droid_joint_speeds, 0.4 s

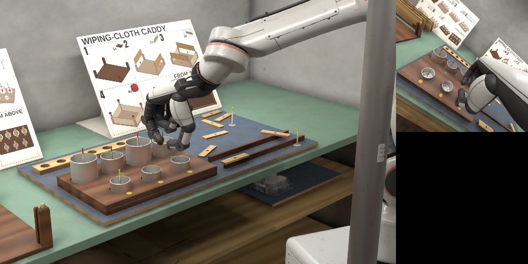R joints -61 -14 126 -51 42 50, 364 394 902, 10 6 -99, 89 44 12, 3, tips 24 49 154, 26 85 157, 8 62 105, -14 57 94, -30 56 84. Torso joints 322. Base. Camera -908 773 1413, 89 -32 -34, -34 -94 -1

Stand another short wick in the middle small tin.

[0.65, -0.43, 0.35, 0.80, -0.37, -1.04, 0.98, 0.000, 0.000, 0.000, 0.000, 0.000, 0.000, 0.000, 0.000, 0.000, 0.000, 0.000, 0.000, 0.000, 0.000, 0.000, 0.000, 0.000, 0.000, 0.000]
